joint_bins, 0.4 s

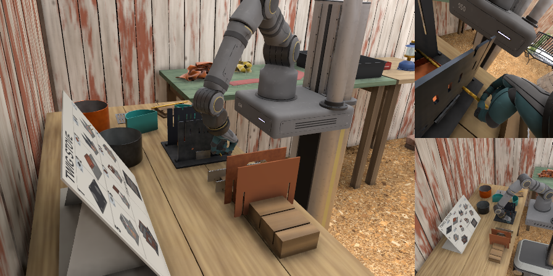R joints -38 46 -6 100 7 64 -148, 340 162 33, 20 -26 -94, -98 -3 -20, 0, tips 15 31 91, 16 43 92, 5 38 53. Torso joints 586. Base. Camera 716 997 497, -34 -85 -41, -93 36 3

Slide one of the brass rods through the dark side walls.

127 129 129 126 128 129 129 0 128 128 128 128 128 128 128 128 128 128 128 128 128
